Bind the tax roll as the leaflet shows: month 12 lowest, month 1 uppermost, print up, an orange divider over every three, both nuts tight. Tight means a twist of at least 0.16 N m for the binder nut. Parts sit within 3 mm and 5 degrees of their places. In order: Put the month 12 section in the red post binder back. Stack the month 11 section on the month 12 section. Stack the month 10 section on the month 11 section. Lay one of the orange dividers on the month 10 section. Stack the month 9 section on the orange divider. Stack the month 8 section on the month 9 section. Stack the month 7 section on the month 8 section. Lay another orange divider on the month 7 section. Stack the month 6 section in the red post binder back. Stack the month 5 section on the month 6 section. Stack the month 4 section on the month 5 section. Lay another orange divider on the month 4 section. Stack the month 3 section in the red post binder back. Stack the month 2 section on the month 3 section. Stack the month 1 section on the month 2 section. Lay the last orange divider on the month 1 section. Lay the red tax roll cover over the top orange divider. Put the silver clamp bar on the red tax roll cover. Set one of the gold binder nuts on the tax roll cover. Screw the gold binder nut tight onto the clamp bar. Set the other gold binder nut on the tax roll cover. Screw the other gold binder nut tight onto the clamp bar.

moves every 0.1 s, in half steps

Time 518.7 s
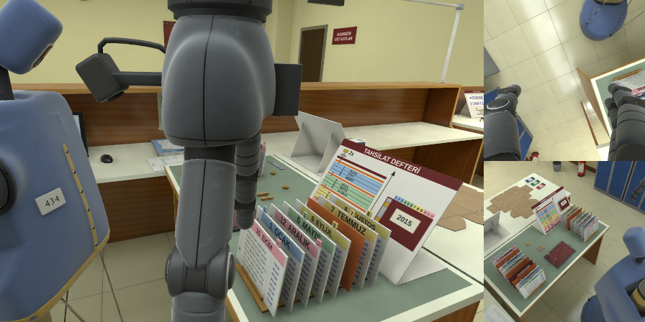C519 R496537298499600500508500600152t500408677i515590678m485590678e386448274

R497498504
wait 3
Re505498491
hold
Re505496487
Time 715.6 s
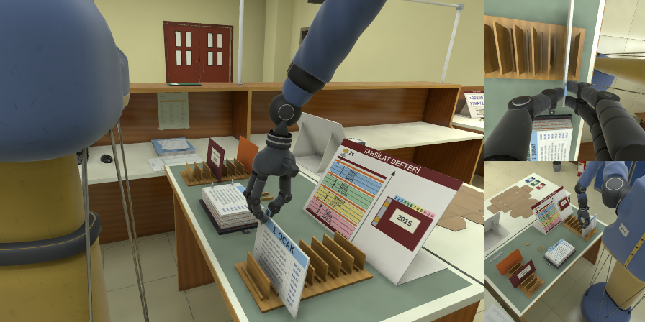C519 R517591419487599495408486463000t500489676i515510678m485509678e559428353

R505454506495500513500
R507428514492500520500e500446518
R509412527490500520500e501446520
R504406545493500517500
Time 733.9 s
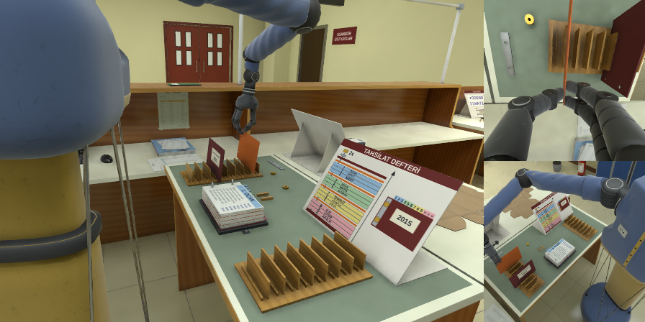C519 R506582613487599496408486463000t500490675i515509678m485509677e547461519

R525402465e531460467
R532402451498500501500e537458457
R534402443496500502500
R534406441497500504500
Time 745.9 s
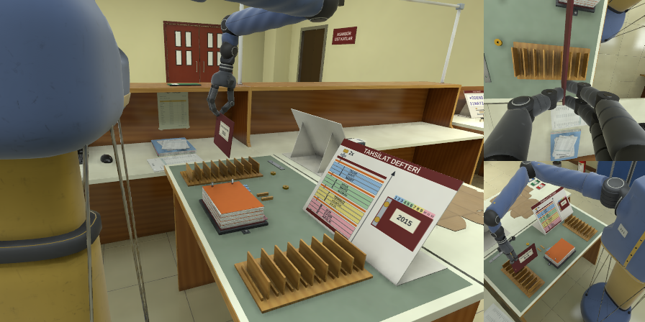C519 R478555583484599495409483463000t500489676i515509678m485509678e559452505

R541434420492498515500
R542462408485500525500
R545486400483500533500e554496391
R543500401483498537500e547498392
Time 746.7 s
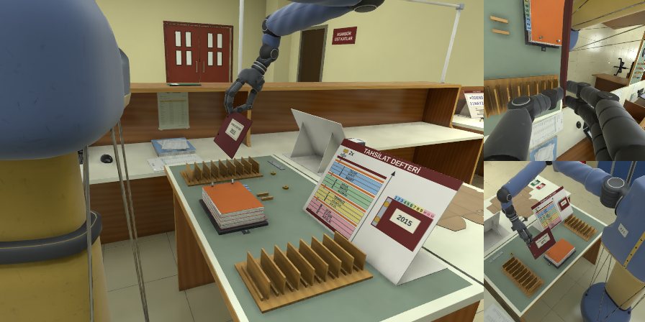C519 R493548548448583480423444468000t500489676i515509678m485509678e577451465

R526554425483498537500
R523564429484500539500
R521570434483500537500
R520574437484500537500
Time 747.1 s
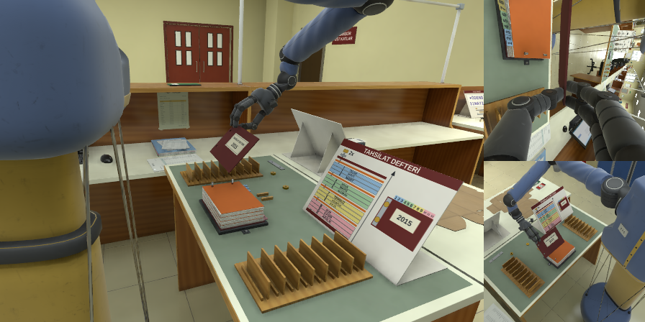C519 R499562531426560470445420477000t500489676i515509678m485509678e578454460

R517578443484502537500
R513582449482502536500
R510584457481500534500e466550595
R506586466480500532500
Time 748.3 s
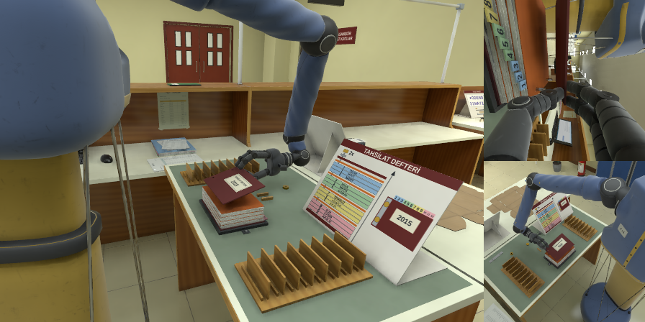C519 R503598516408506462492400505000t500490676i515509678m485510678e558479501

hold
hold
hold
hold
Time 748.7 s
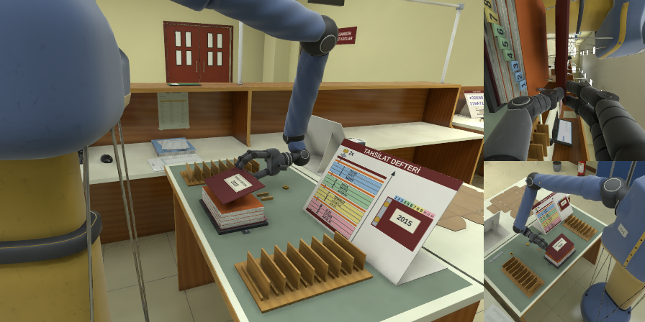C519 R503598516408506462491400505000t500490676i515509678m485510678e557479501

R494498496
hold
R496498495
R496498497
Rt500522489i500482492m500478489
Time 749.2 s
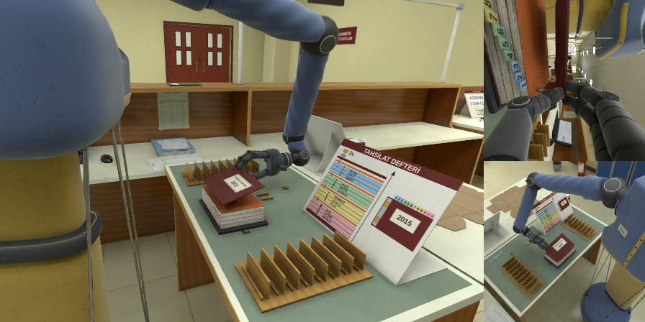C519 R503598516408506462491400505000t500490676i515509678m485510678e557479501

hold
R496504495503500501500
R495512494506500504500
R495518494506500504500
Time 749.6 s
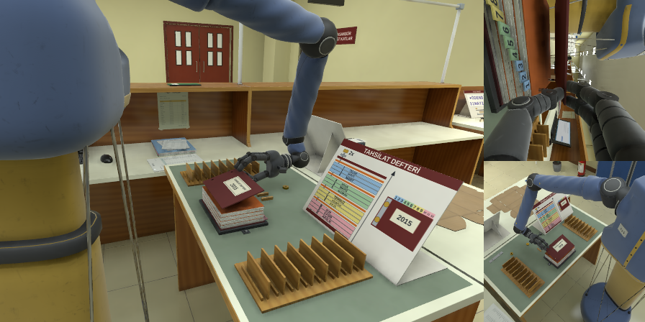C519 R503600515408506462493400502000t500489676i515509678m485510678e557480501

R496520497
R498518496502502495500
R498510496505502487500
R499504494507502479500
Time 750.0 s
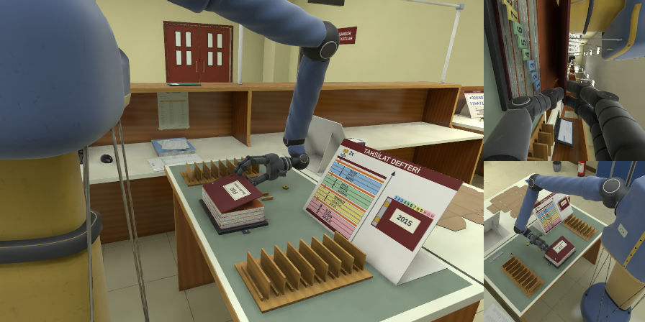C519 R503604515408510463490401499000t500489676i515509678m485510678e558483498

R497504495511500472500
R500504496512502470500
R500504500512502470500
R500504500510502471500
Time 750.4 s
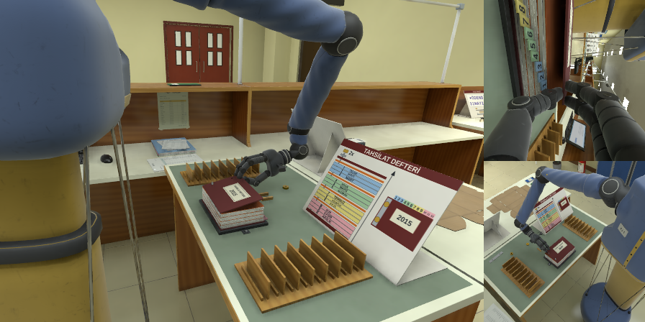C519 R503606515412530465470405492000t500488676i515509678m485509678e568478481

R498502501508502476500
R500500500506502486500t500524487i500484492
hold
hold
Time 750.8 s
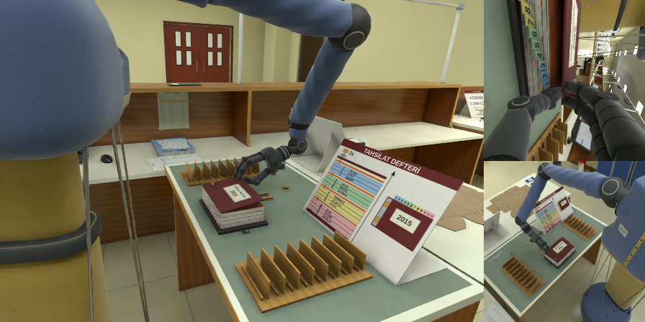C519 R503607515415541466461409488000t500488677i515508677m485509678e571474475

R498496496502500495500t500523488i500486493m500481491
R496494497505500491500t500510496i500493498m500491497
R496492497505500488500t500499500i500500501m500501500
R498492496504500489500t500499500i500502500m500502500
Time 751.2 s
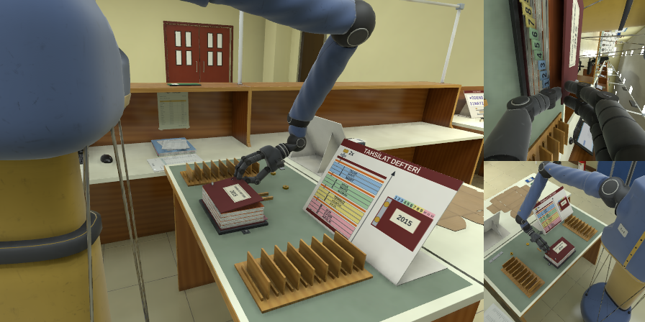C519 R503606515418546467456411486002t500485678i515509678m485510678e572472473

R507490501505500487500t500498500i500503500m500503500
R513490505507500483500t500497499i500504499m500504500
R520488508510500475500t500493499i500509500m500509500
R521484507513500471500t500493499
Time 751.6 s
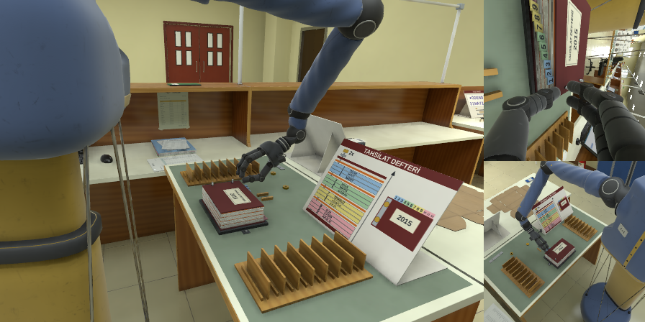C519 R507605517425559470444419481014t500480677i515516677m485517678e575467468

R523472506514498469500t500496499m500505500
R523460506515498468500t500499500
R521454507516498470500t500501500
R519458506514496473500
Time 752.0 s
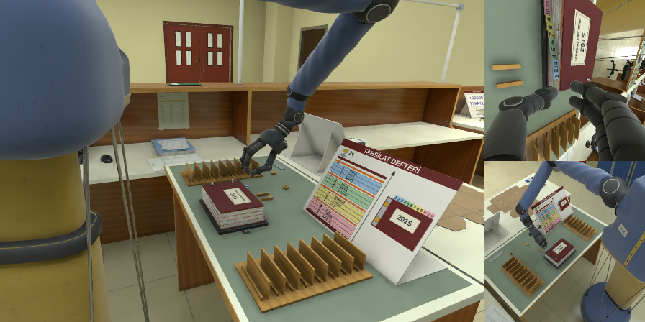C519 R512598519440577477428436472019t500478677i515520678m485520678e578458457

R515466508511496477500
R511476504507498483500
R505486502505500491500
hold
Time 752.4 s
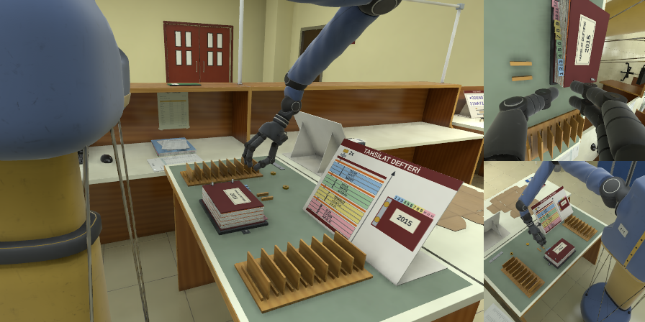C519 R515595520449583480423445469019t500478677i515520678m485520678e580454452

hold
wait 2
Rt500497501i500504501m500504501
Rt500481506i500521506m500521506
R499496498t500459507i500545506m500545506
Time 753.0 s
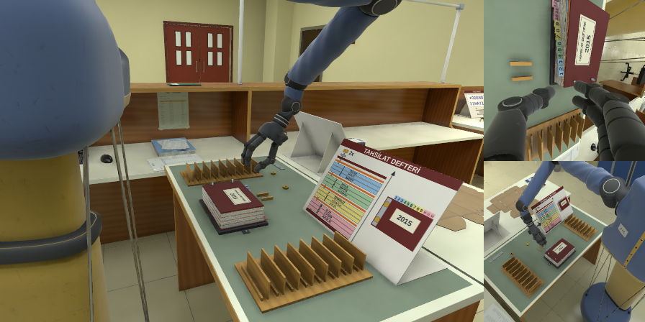C519 R515595520449583480423445469044t500466681i515533682m485533682e580454452

Rt500445501i500551501m500551501
Rt500451494i500548494m500548494
Rt500472494i500530494m500530494
Rt500486496m500516496
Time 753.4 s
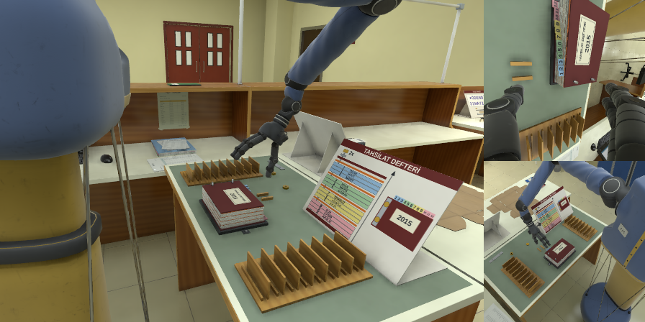C519 R515595520449583480423445469152t500412678i515588679m485588679e580454452

Rt500493498i500505498m500505498
hold
R502496508501500497500t500508499i500492499m500492499
R508496525503500492500t500513500i500488500m500489500
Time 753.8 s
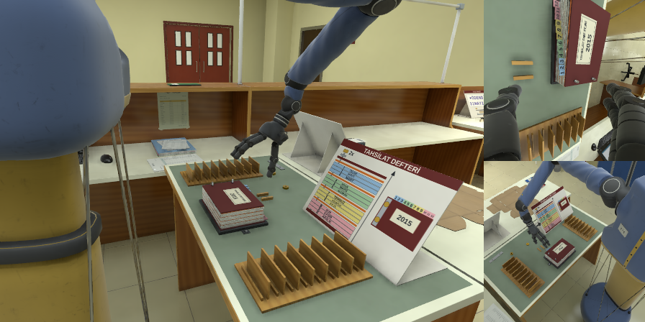C519 R515595522450584480422446468149t500413677i515584678m485585679e580454453

R515494548505498487500i500489500m500489500
R522492572507498483500t500509500i500489500m500489500
R528490589508498480500t500507500i500489500m500489500
R530490597508498476500t500507500i500489500m500489500
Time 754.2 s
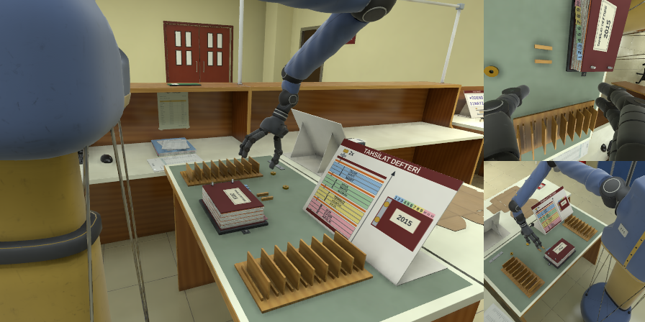C519 R521594538460590484417457465122t500425677i515570678m485570678e578457460

R532488602510498475500t500506500i500489500m500489500e482514564
R532490602512500474500t500507500i500489500m500489500
R533490604512500474500t500508500i500489500m500489500
R533494604510498475500t500508500i500489500m500489500
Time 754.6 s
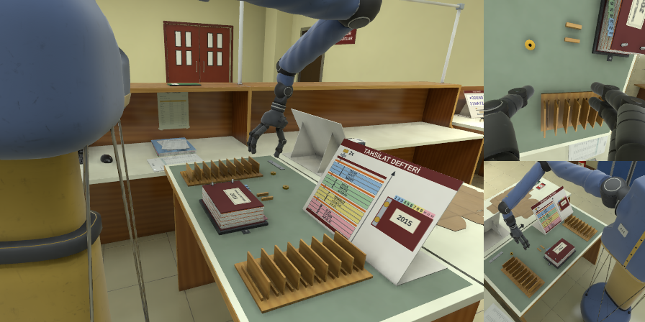C519 R529593560476597490411474462100t500434677i515556678m485557678e574460472

R535498603507498479500t500509499i500489499m500489499
R535502603508500480500t500509499i500488494m500489495
R535508603507500483500t500509499i500488488m500488489e463518578
R534512601506498486500t500509500i500487483m500486483e457518585
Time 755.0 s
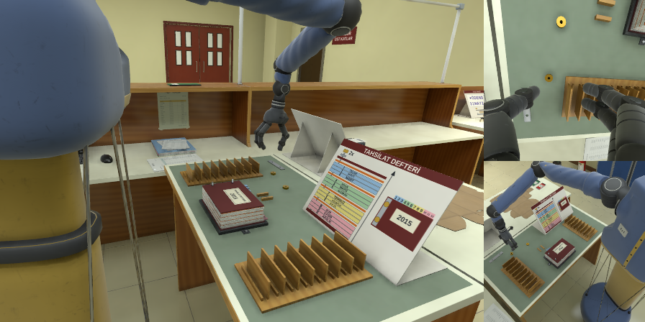C519 R537595582488599494409486460072t500445676i515539669m485540670e568464487

R535514603506498486500t500510498i500489488m500488487
R536516600506500486500t500512491i500491494m500491493
R536516600507500488500t500512487i500497499m500498499
R533520600505498488500t500513486i500497500m500497500
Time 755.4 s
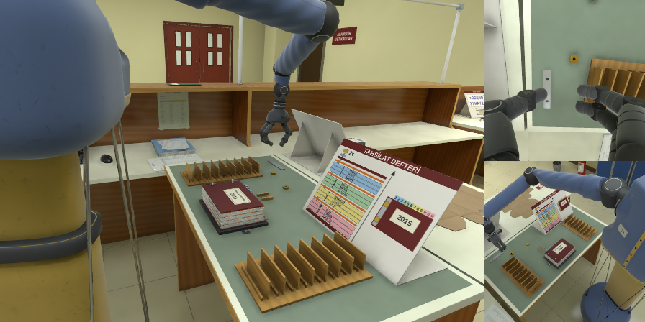C519 R545599604495600497409494459047t500461665i515530660m485530660e558468504

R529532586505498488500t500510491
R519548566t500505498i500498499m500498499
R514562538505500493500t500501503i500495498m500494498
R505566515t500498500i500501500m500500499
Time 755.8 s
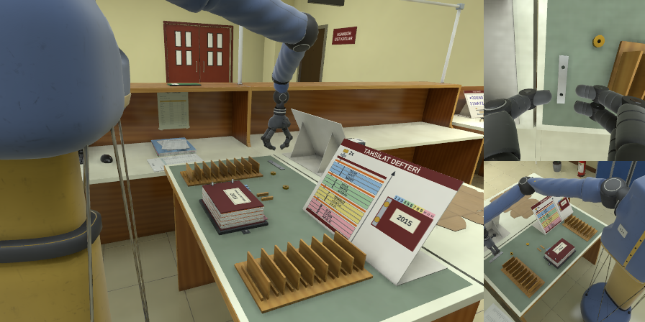C519 R549610616499600499409499459036t500467662i515526659m485526659e546475518

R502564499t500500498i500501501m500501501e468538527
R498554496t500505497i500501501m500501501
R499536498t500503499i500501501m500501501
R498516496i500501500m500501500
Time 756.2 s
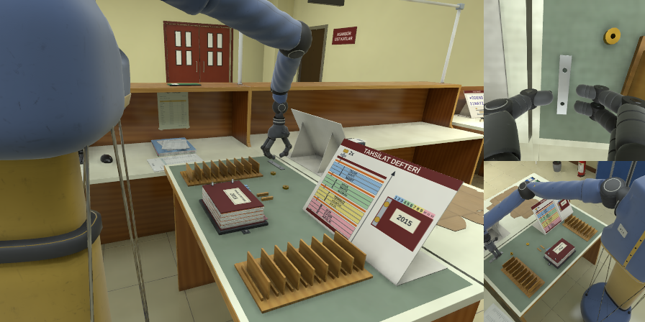C519 R550621617500600500409500459035t500470659i515528660m485528660e542481521

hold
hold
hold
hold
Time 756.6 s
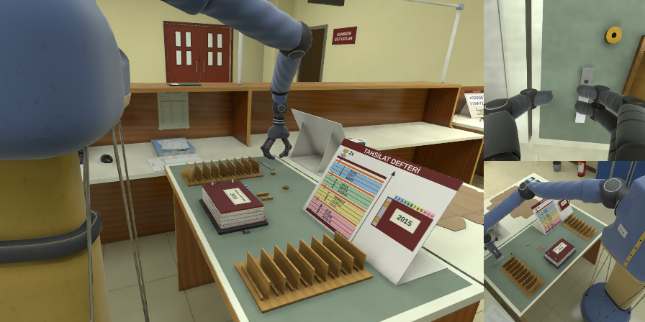C519 R550621616500600500409500459036t500470659i515529660m485529660e542481520

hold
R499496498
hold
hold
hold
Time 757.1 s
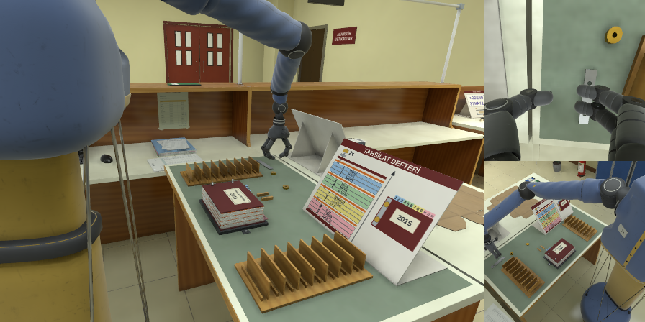C519 R550621617500600500409500459036t500470659i515529660m485529660e542481520

R483500497498500501500t500497500i500503500m500504500
R465504497497500504500
R451508500m500503500
R450510498497500504500
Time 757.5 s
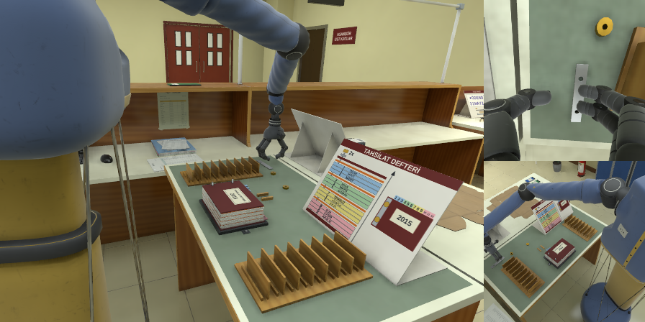C519 R543623617498600499409498459042t500467659i515531660m485532660e541482522

R452510497498500505500
R459508498498500505500
R475502499
hold
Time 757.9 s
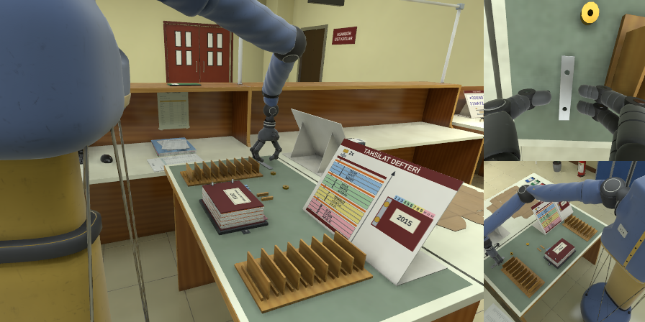C519 R536625617496600497409495459042t500467659i515532660m485532660e538484523

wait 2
R498496496
R498502496
R496514495
R496522495
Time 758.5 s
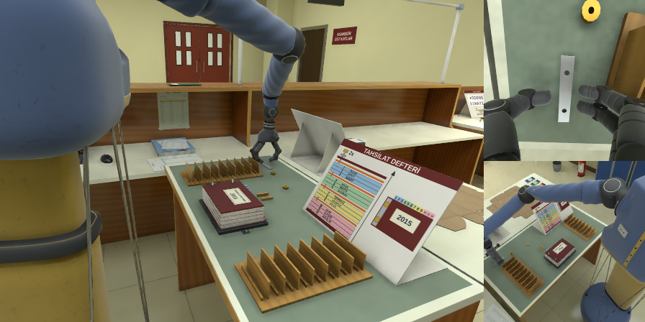C519 R536627617495600497409495458042t500467659i515532660m485532660e538485524

R496524497
R498518496
hold
R498498496t500499500
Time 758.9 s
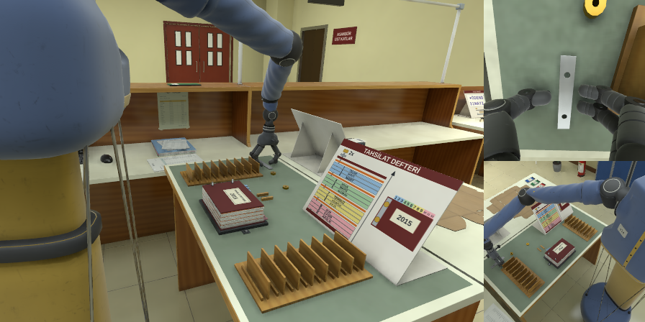C519 R536631617496600497409495459042t500467659i515532660m485532660e536488524

hold
hold
Rt500506500i500495500m500495500
hold
R496496497501498502500i500495500m500495500
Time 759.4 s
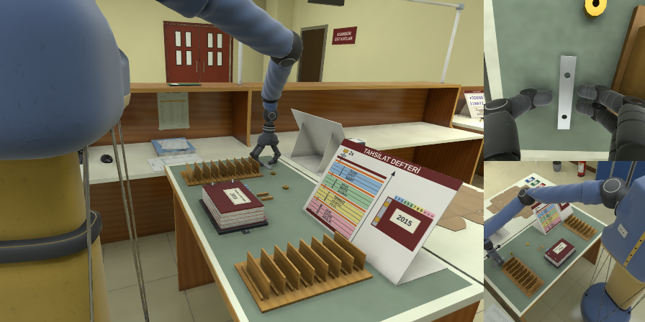C519 R536631616496600497409495459035t500471658i515528660m485529660e536488524

Ri500495500m500495500
R498496496t500502500i500495500m500495500
Ri500495500m500495500
Rt500503500i500495500m500495500
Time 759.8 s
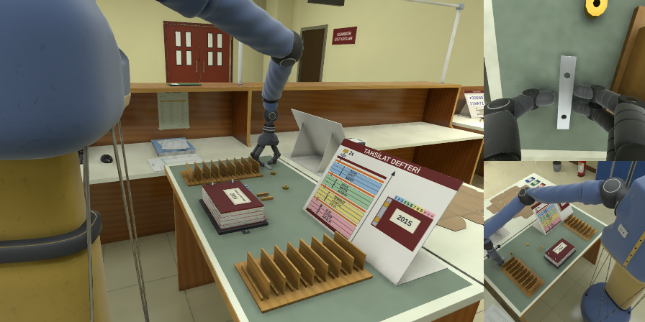C519 R536631616495600498410494458027t500474658i515523660m485523660e536488524

Rt500503500i500495500m500495500
Rt500504500i500500499m500495500
Rt500504500i500501500m500495500
Rt500504500m500501500
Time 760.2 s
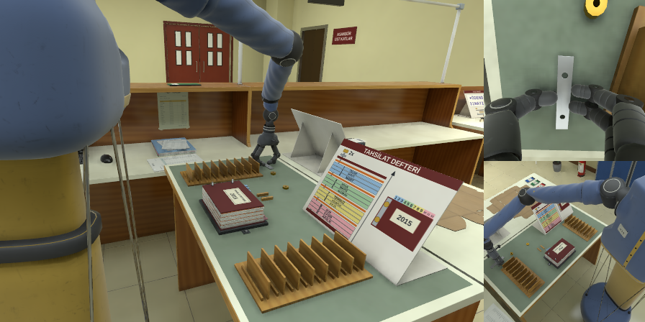C519 R536631616495600498410494458019t500478658i515520660m485518660e536488524

Rt500499500i500499500m500499500
Rt500501499i500498499m500497499
Ri500497499
R499498498t500503499i500497499m500497499
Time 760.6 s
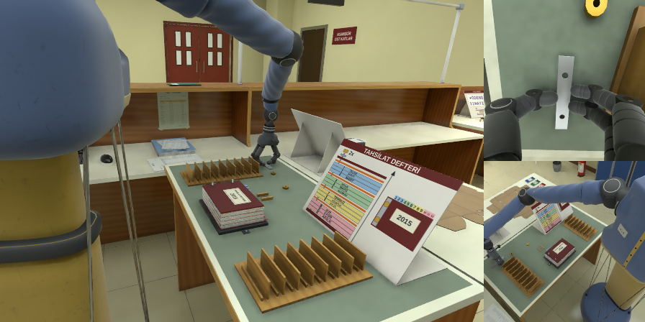C519 R536631616495600498410494458018t500478658i515519659m485518660e536488524

hold
Rm500496499
hold
Rt500503498i500498499
Rt500504498i500497499m500495498
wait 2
R499480498
R499462498501498497500
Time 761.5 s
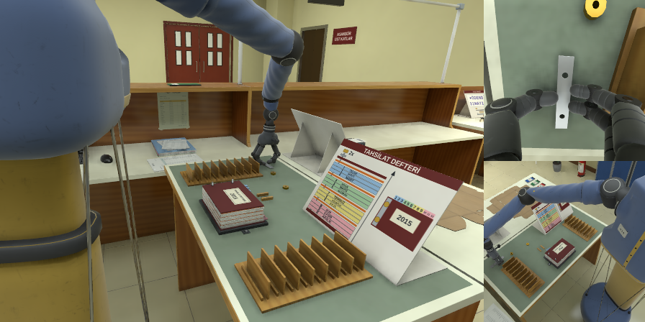C519 R536629617495600498410495458017t500478658i515518659m485517660e537487524

R499436498501490497500t500506498i500496499m500494498
R500416496503484496500
R498400496503480496500
R497396488502478495500
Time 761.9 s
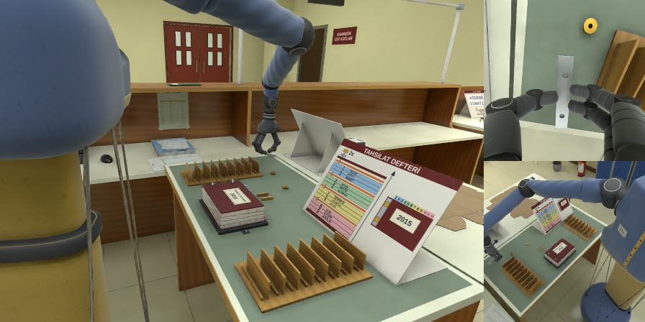C519 R536612617498600500415498447016t500479659i515518660m485517661e544478520

R488402470500474496500
R478416446501470497500
R466444421501468497500
R459472402499470498500e545476442
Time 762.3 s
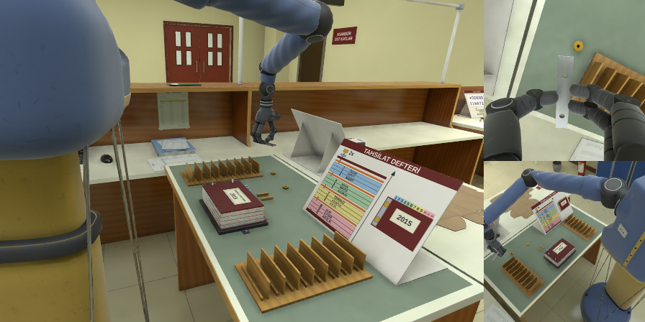C519 R532598607501600501426501432016t500479659i515518660m485517661e555468509

R453490394498470501500e540482445
R453496394499472503500
R452500392496472502500
R452498392496472502500
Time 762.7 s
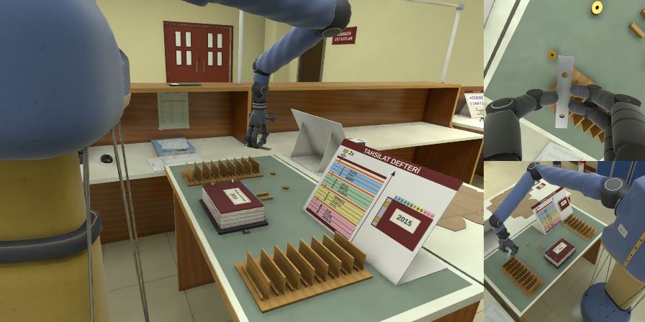C519 R521597583501600501444501417016t500479659i515518660m485517661e563464496

R453496394498470501500
R454498393498470501500
R454500391498470501500
R453498394499470503500
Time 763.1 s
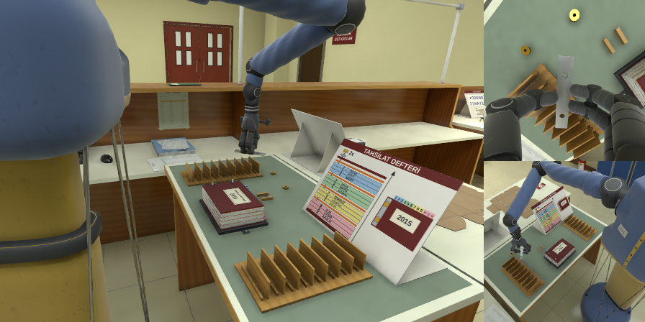C519 R512597560501600501464501407016t500479659i515518660m485517661e569463484

R453498394499468503500e517490458
R454498393498466501500e516488461
R452498392498464501500
R453498394498464501500
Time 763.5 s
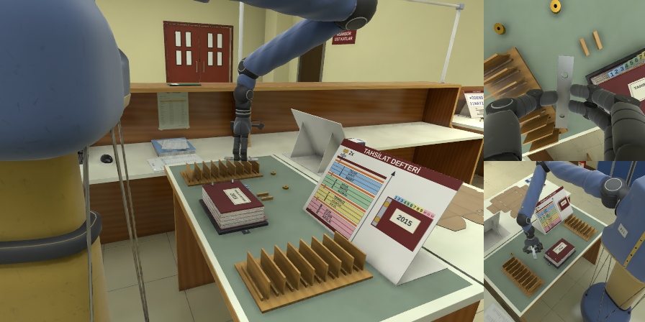C519 R502597539500600501488501401016t500479659i515518660m485517661e573461475

R453498394498464501500
R454498393498466501500
R454498393498466501500
R455502395498464501500
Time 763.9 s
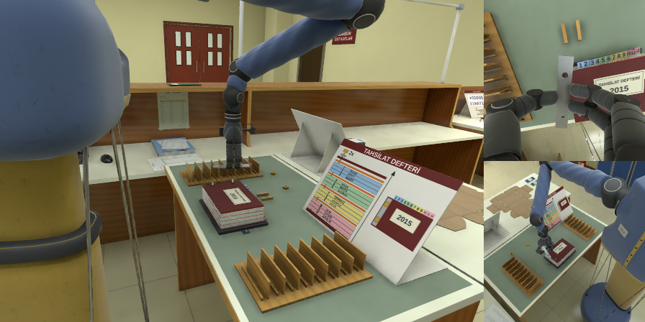C519 R493597517500600501514501401016t500479659i515518660m485517661e575461469

R460510408500466500500
R465520424500468500500
R478532455498474501500
R489538483498480501500
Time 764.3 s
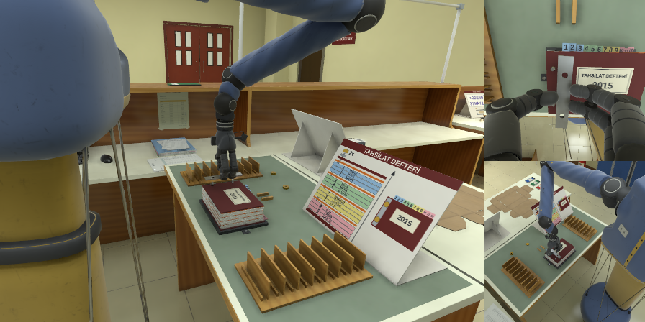C519 R487603504500600501534500406016t500479659i515518660m485517661e575463468

R498524496
R499506498500496500500
hold
hold
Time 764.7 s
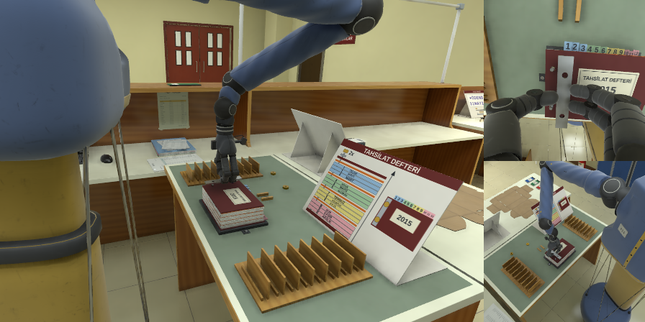C519 R487605504500600500538500407016t500479659i515518660m485517661e575465469

hold
hold
R496498511499500503500e497492504
R494500521
